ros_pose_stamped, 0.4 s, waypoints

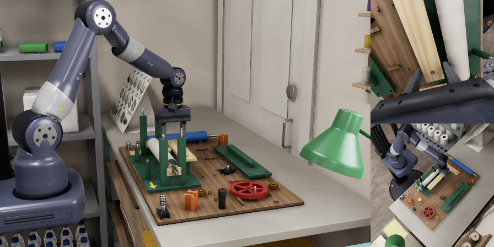R 500 169 971, 0 0 -100, -100 0 0, 53. Base. Camera 111 -1284 1415, 28 93 -25, 96 -29 -1
pose: {position: {x: 0.4997, y: 0.1691, z: 0.9706}, orientation: {x: 0.708, y: -0.706, z: -0.001, w: 0.000}}
gripper: {position: 0.0533}
base: {forward: 0.0000, left: 0.0000, turn_left: 0.000}

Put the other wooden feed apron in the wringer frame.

pose: {position: {x: 0.5020, y: 0.1757, z: 1.0009}, orientation: {x: 0.750, y: -0.662, z: -0.001, w: 0.001}}
base: {forward: 0.0000, left: -0.0001, turn_left: 0.000}
